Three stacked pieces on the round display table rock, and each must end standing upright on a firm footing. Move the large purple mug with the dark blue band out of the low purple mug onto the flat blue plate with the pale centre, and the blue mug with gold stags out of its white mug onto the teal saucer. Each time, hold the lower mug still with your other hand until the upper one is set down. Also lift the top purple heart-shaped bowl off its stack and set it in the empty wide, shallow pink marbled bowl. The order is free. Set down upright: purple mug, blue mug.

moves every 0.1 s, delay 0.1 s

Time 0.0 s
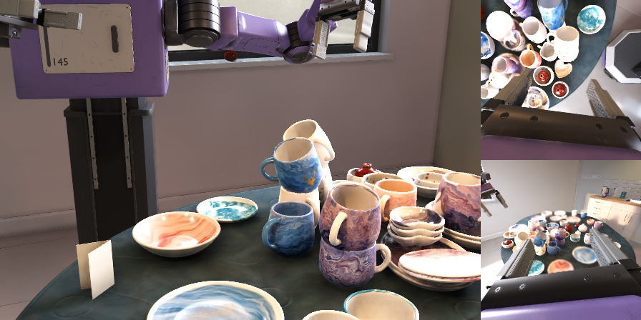C518 R425511476592507460463477410094e294501519 L548532517484590460437522575094e538534602

hold
R500502500 L500502500
R500508500e500508500 L500508500e500508500
R500517500e500517500 L500516500e500517500
R500525500e500525500 L500525500e500525500
R500531500e500530499 L500531500e499529501
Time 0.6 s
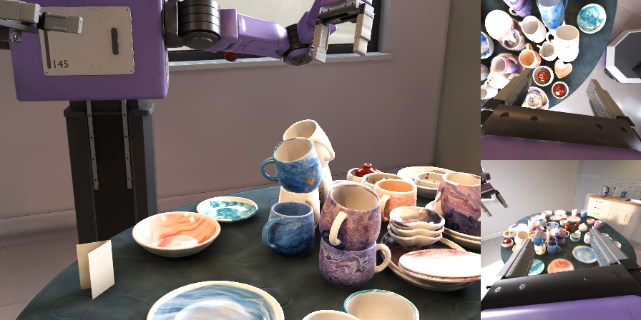C518 R425515476592507460463477410094e294506518 L548536517484590460437522575094e537539602

R500531500e500531499 L500532500e498529502
R500530500e500529499 L500530500e499528501
R500527500e500527500 L500527500e500527500
R500527500e500527500 L500527500e500527500
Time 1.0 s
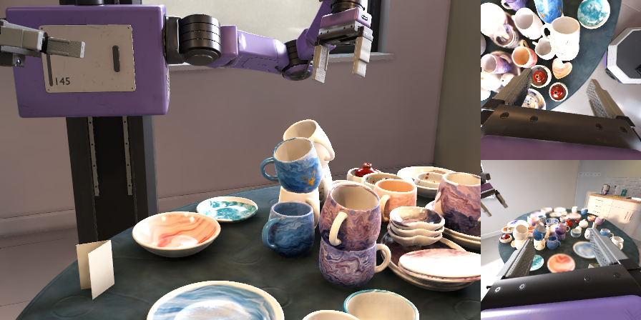C518 R425526476592507460463477410094e294516518 L548547517484590460437522575094e537549603

R500526500e500527500 L500526500e500527500
R500525500e500526500 L500525500e500526500
R500521500e500522501 L500521500e501524498
R500514500e500515502 L499514500e502518498
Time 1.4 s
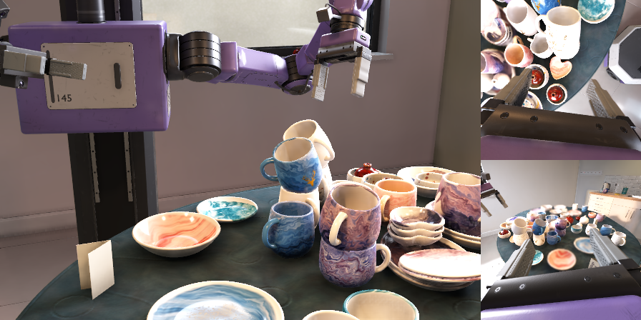C518 R425535476592507460463477410094e294525518 L548556517484590460437522575094e537559603

hold
hold
hold
hold
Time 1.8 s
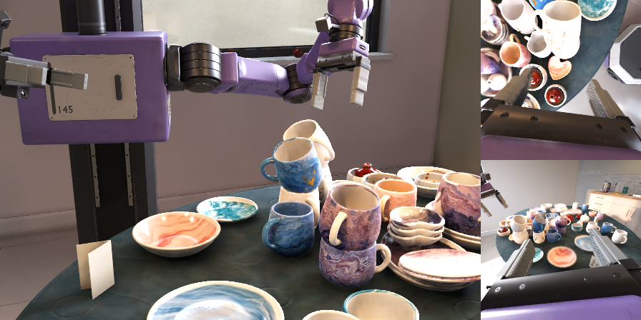C518 R425538476592507460463477410094e294527519 L548558517484590460437522575094e538561602

hold
R505503499501501502500
R511507498503503504500
R522514497506505508500
R531520495508508511500 L501500500
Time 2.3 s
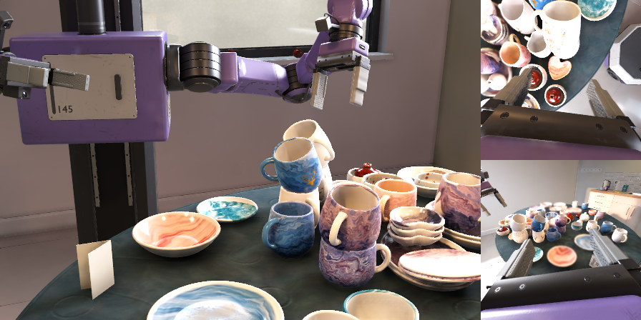C518 R427539476591510459462478410094e298522515 L548559517484590460437522575094e537561602

R538525494510509514500
R542528494511510515500
R545530495513510515500
R547531497513509514500
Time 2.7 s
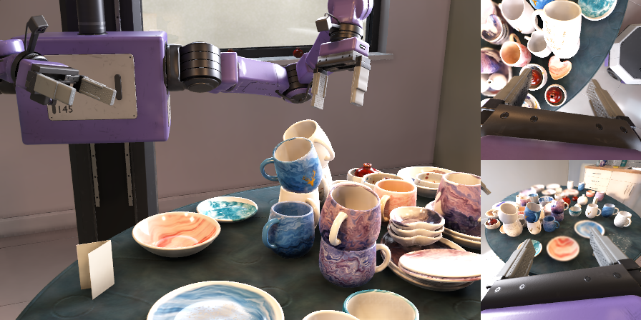C518 R441548474583530452456482412094e319505507 L548558517484590460437522575094e538561602

R550532499513507514500
R552534501513505513500
R553535503512503512500
R553535505511500510500
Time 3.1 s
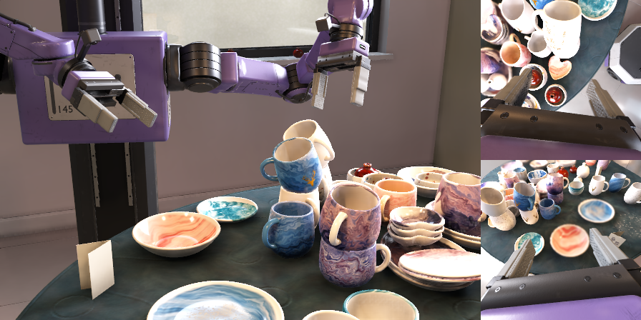C518 R459559473572551452451488414094e346496504 L548558517484590460437522575094e538561602

R553535508510496508500e565505497
R553535510509493507500e560512497
R553535511507490506500e555519496
R553535513506487504500e550526494
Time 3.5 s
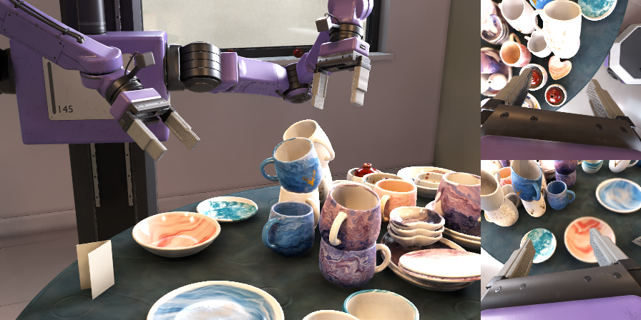C518 R477572475567563462456493411094e369499502 L548559517484590460437522575094e538561602

R552535515505485503500e545534492
R551535516505483502500
R548533516504483501500
R544529514504484501500
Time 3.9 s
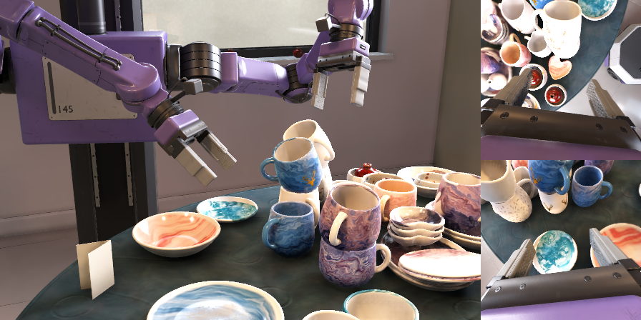C518 R496585480569569478473497404094e383514499 L548559517484590460437522575094e538561602

R533522511502488500500
R522514507502491500500
R510507504
hold
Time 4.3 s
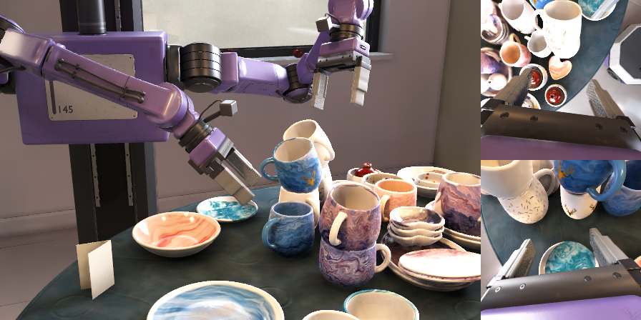C518 R507592484571570491487500401094e389527496 L548559517484590460437522575094e538561602

hold
R500500500
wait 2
R501502500
R501506499
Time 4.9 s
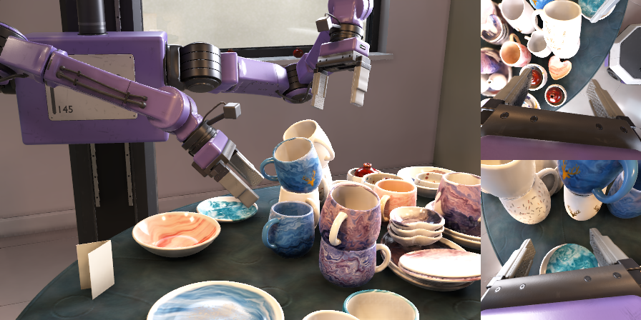C518 R507593484571570491488500401094e389528496 L548559517484590460437522575094e538561602

R503512499
R503517499
R503519499
R500518498
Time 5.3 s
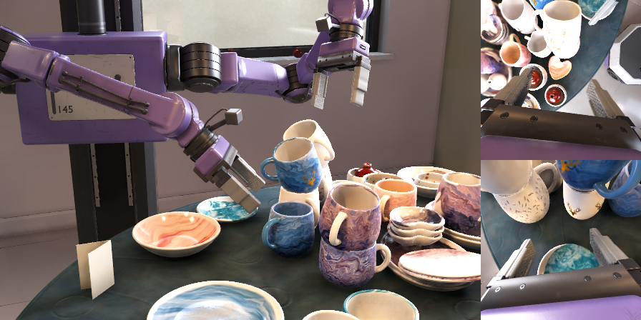C518 R508597484571570492488501401094e391531496 L548559517484590460437522575094e538561602

R495512498e497508496
R491507498e492505494
R488502497
R486501497
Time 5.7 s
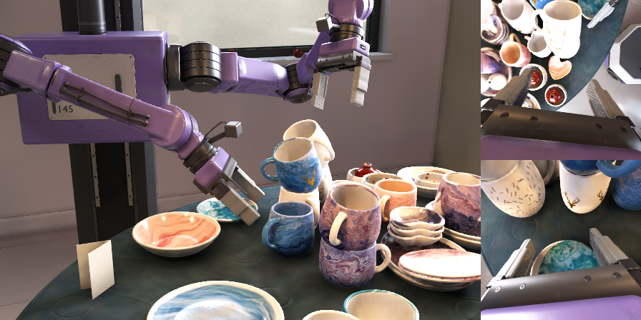C518 R507601483571570491488500401094e389533494 L548559517484590460437522575094e538561602

R485501497
R485501497
R485501498500500500500
R486501498
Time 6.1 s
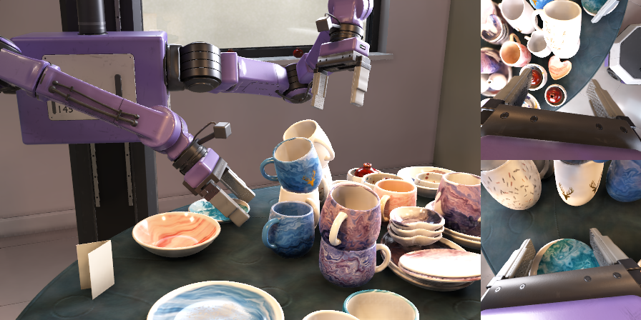C518 R502601482571570491487500401094e384531493 L548559517484590460437522575094e538561602

R489501498
R492501498
R495501499
hold
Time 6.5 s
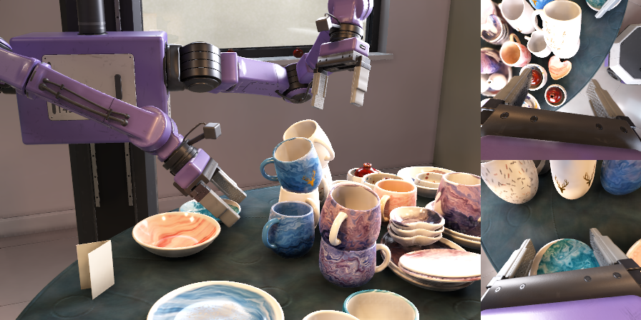C518 R498601482572569491488500401094e382530492 L548559517484590460437522575094e538561602

hold
hold
R498501499
R496501499 L499500500500500500484
R496501498 L496500498500497500500
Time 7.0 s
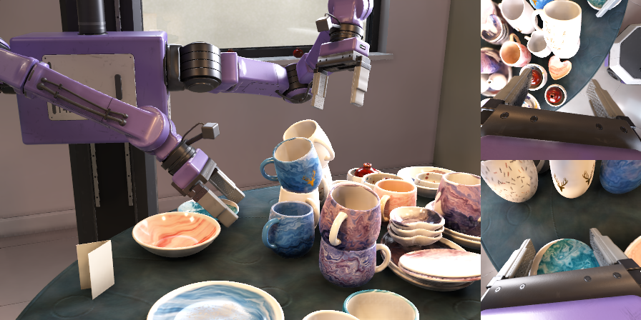C518 R497601482572569491488500401094e381529492 L548559517484590460437522575092e538561602

R497500499 L491500495500494500500
R499495499 L483500491500488501500
R500489499 L475500487500483501500
R501483500 L468499484501479501500
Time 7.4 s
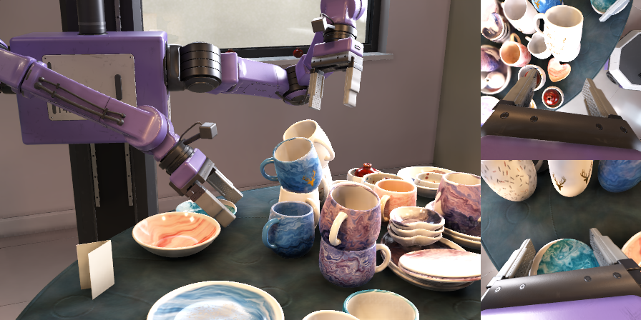C518 R497600481571569491487500401094e380529491 L543559514488590458428521566078e538563601

R500482499500500500460 L464498482501478501500
R497485494500500499460 L460496480501478501500
R493487487500500499460 L458495479501477502500
R488485477501499498482 L457495478501477502500
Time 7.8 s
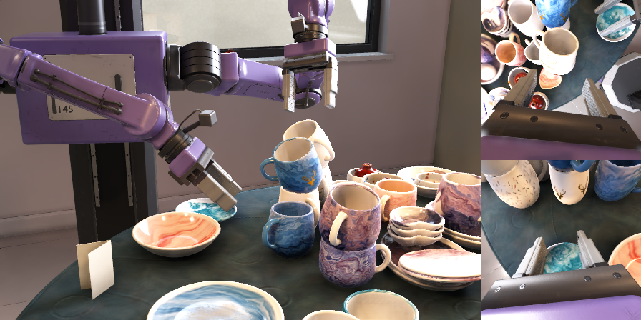C518 R496594480572569491487500401037e378527491 L530558508499591458413520544078e541562594

R486479469502499497500 L456497477501477502500
R489474467503499496500 L458501476501477501500
R497470473504498495500 L460505474501477501500
R511466486506497494500 L465511474501477501500
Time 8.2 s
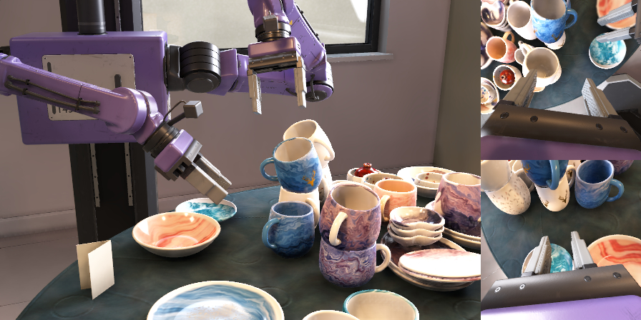C518 R492586469575566494489504401036e371532487 L515558499510591460403518518078e547553581

R523465496507496493500 L469517475500477501500
R528467501509495492500 L476524475499476501500
R527471499510495491500 L482531476498477501500
R521478494512494490500 L490538477497477500500
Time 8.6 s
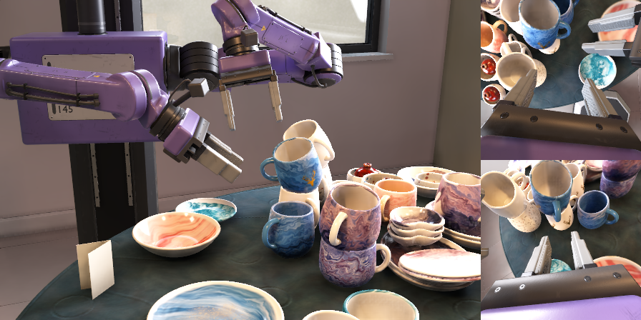C518 R501574468580559505495515401036e376538488 L506565490520591464402518490078e549543567

R517484490512493490500 L496543478496478499500
R514491491510494492500 L503546480494478498500
R511495496507496494500 L508547482491479498500
R507498500504498497500 L512545485489480497500
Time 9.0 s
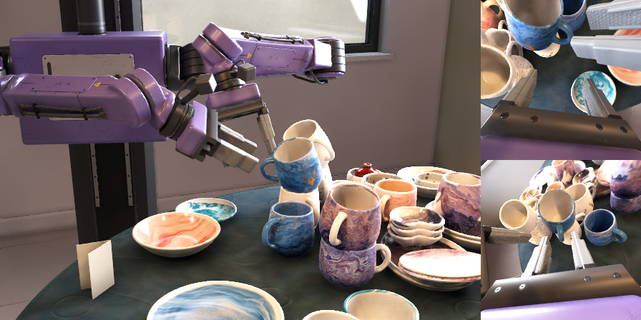C518 R506570465585550518505528404036e383546491 L505581483531588466409518463078e548540560

L514541487487481497500
L515535488485482496500
L515529490484483496500
L513523492483484496500
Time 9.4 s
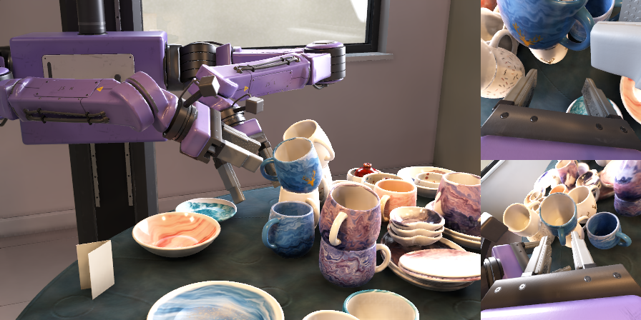C518 R507570466585549520506529404036e385546491 L510594478544580460420514441078e548542557

L512517494483485497500
L510512495482486497500
L508507496483488497500
L506504497486491498500
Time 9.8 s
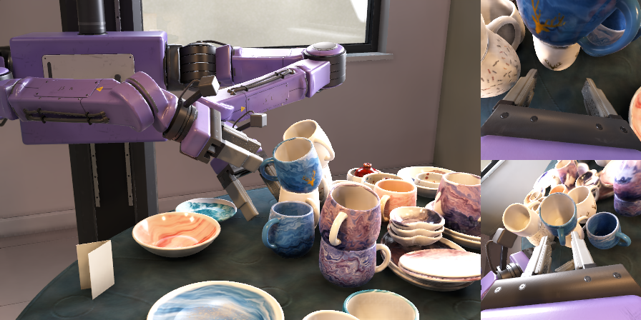C518 R507570466585549520506529404036e384546491 L514599476554569452432502426078e547543554

L504502498490494499500
L502501499495496499500
hold
hold
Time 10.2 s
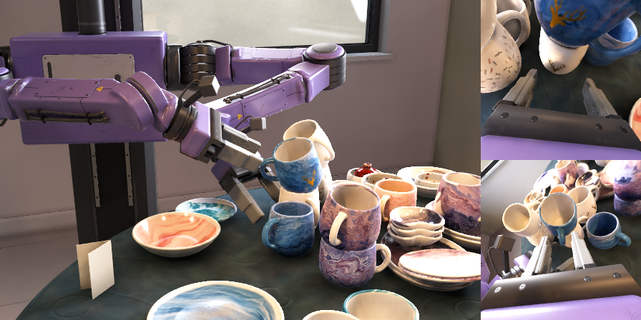C518 R507570466585549520506529404036e384546491 L515600476558564450437496422078e547543553

L500500501500500500500
hold
hold
L502500499
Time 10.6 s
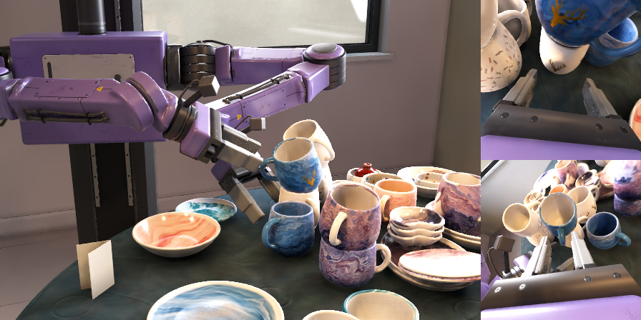C518 R507570466585549520506529404036e384546491 L515600476558564450437496422078e547543553

L504501497
L509502495
L512502494
L515502493
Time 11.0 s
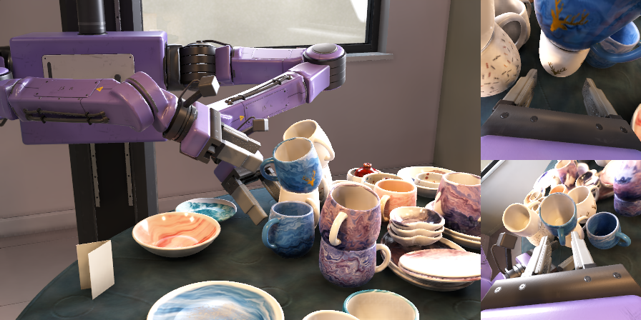C518 R507570465585549520506529404036e384546491 L517600474558564450437496422078e547544554

L514502492
L511502493
L508502495
hold
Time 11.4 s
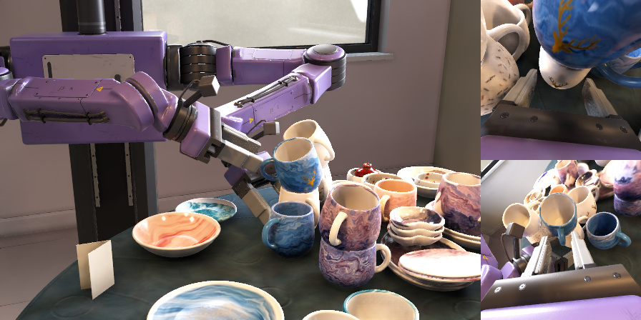C518 R507570465585549520505529404036e384546491 L522601472558564450437496422078e548544556

hold
hold
L500499500500500500497
L500500500500500500496
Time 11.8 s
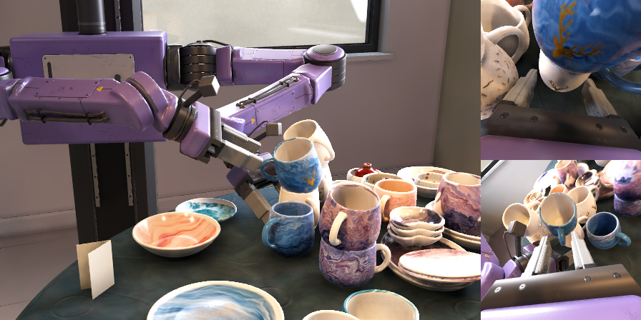C518 R507570465585549520506529404036e384546491 L522601472558564450437496422074e548544556

L501500501500500500497
hold
L500500501500500500497
hold
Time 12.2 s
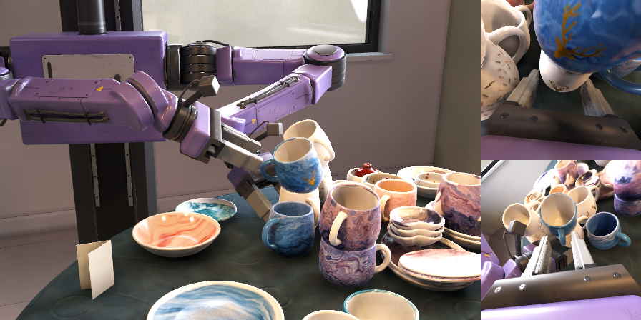C518 R507570466585549520506529404036e384546491 L523601472558564450437496422070e548544557

hold
hold
R501502500500499498492
R502505500501498496500
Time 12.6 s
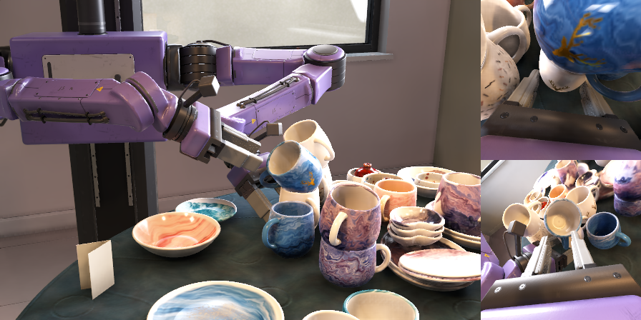C518 R507570466585548520506529404035e385547491 L522601472558564450437496422070e548544557

R503509501502497493500
R503513501503496492500
R504515503503496492500
R505515504502496494500
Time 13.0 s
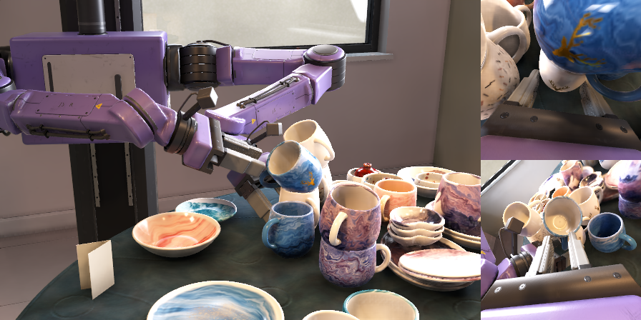C518 R508574466588540525513531406028e386553492 L522601472558564450437496422070e548544557

R507513505
R507511505
R506508504
R504506503
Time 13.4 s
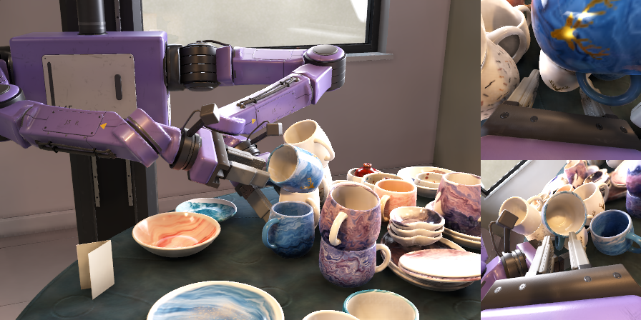C518 R511578468589537527516531406028e389556495 L522601472558564450437496422070e548544557

R502504501
hold
hold
R500499500500500500472
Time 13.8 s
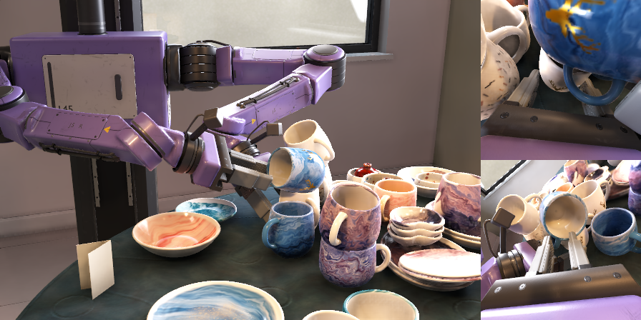C518 R511579468589537527516531406028e390557495 L522601472558564450437496422070e548544557

hold
hold
L500499500
hold
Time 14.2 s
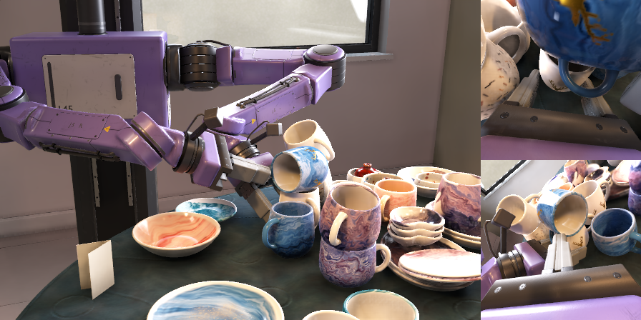C518 R511579468589537527516531406000e390557495 L522601472558564450437497422070e548544557

R499498500
R499496499
R498492497
R498488496
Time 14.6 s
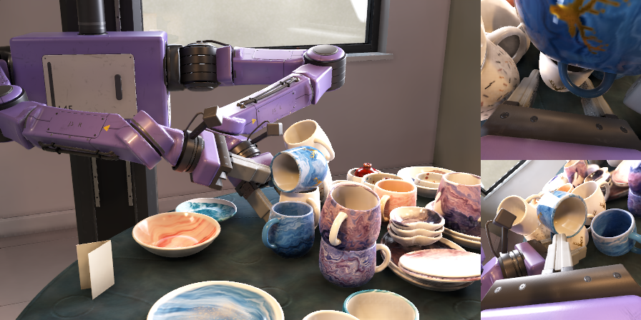C518 R511578467589537527516531406000e389556495 L523601472558564450437496422070e548544557

R498486496
R498486496
R498488497
R498492497
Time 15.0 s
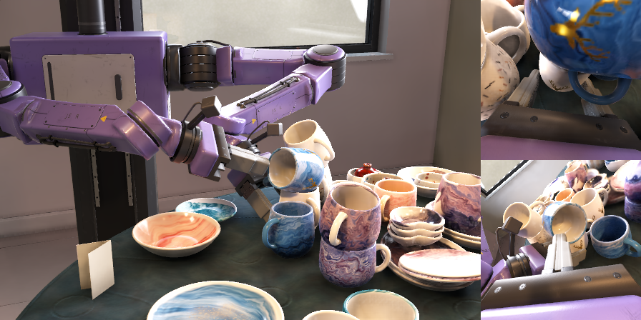C518 R510573466589537527516531406000e389554494 L523601472558564450437496422070e548544557

R499496498
R499498499
hold
hold
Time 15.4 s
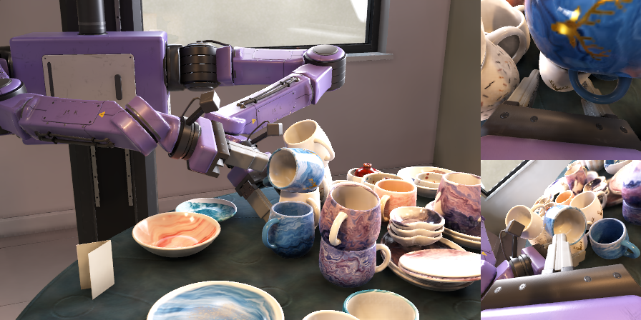C518 R510572465589537527516531406000e389553494 L523601472558564450437497422070e548544557

hold
R499500499502502501500
R499501498503504502530
R498502496506508505500
R497503494507511508500
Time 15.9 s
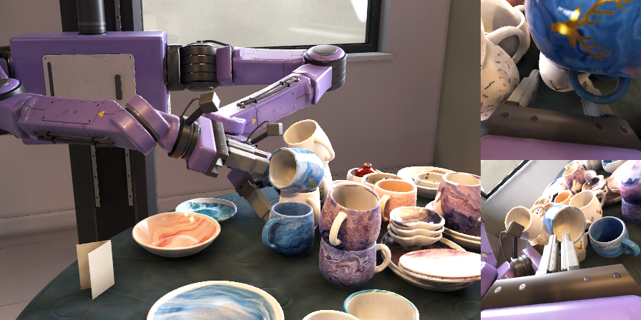C518 R510573465589539525511535407030e388553494 L523601472558564450437497422070e548544557

R496503493510513510500
R495503493511514510500
R495503492511515509500
R496504493511516509500e493483496
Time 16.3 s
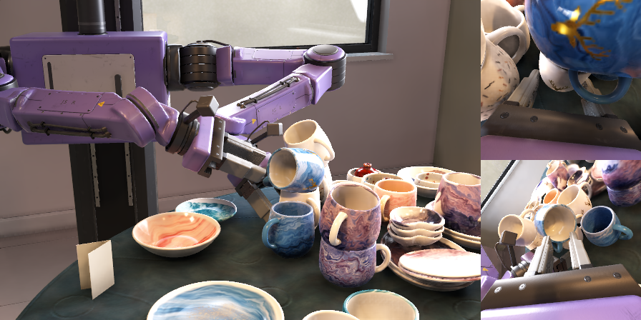C518 R508574462587546515491547412030e385549492 L523601472558564450437497422070e548544557

R497503493512516508500e495483497
R497503494513516507500e496483499
R497503494513516505500
R497503495513517504500
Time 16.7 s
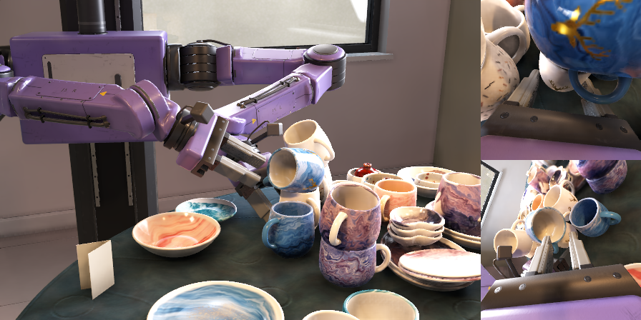C518 R507575460585552506470557424030e384544491 L523601472558564450437497422070e548544557

R498502495513517502500
R499502496513516501500
R500502497514516499500
R500502498514516498500
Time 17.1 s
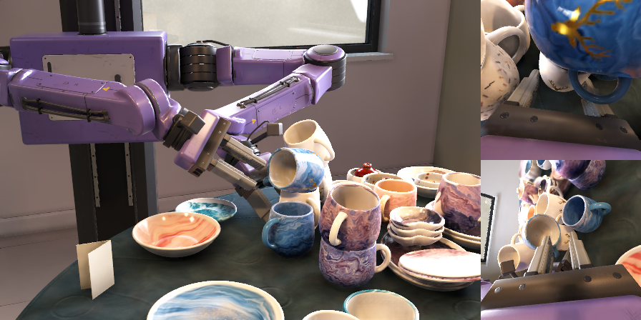C518 R507576458584553497455568442030e383540490 L523601472558564450437497422070e548544557

R501501499514516496500
R502501499514515495500
R502501500514514494500
R503501500514514492500
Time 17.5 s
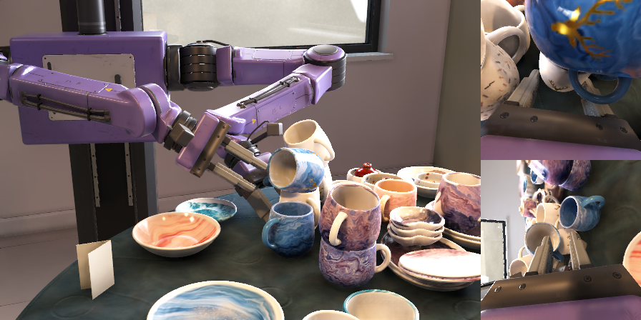C518 R508577458586550490450579464030e382537490 L523601472558564450437497422070e548544557

R503500500513513491500
R503501501513512491500
R502501501510509493500
R502500501507507495500
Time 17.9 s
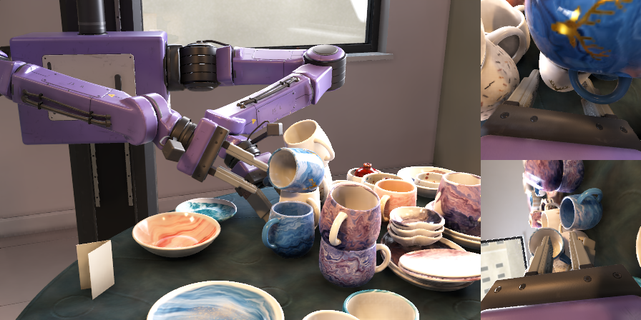C518 R509577458589543484455588484030e382534491 L523601472558564450437497422070e548544557

hold
hold
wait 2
R501500501
R503501501
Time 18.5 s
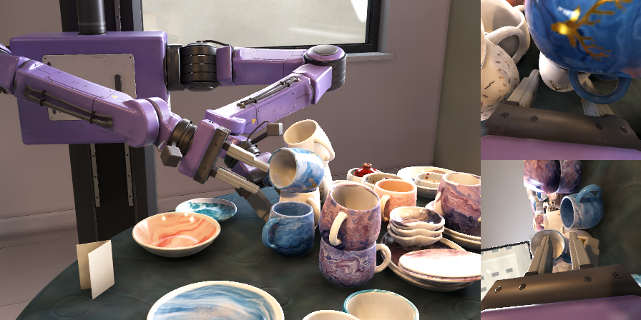C518 R509577458589541482457589488030e382532491 L523601472558564450437497422070e548544557

R506503502
R509505503
R511506504
R512506504
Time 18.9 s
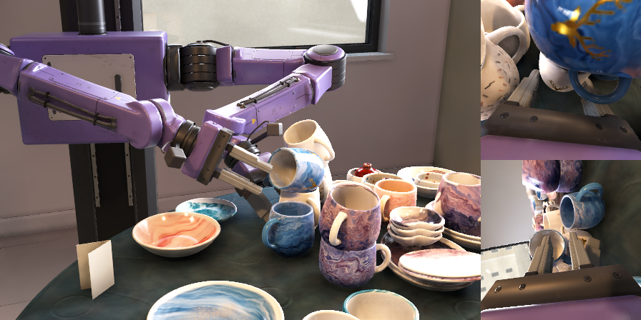C518 R511578458589541483456589488030e385534492 L522601472558564450437497422070e548544557

R512506504
R511506504
R509504502
R506503501
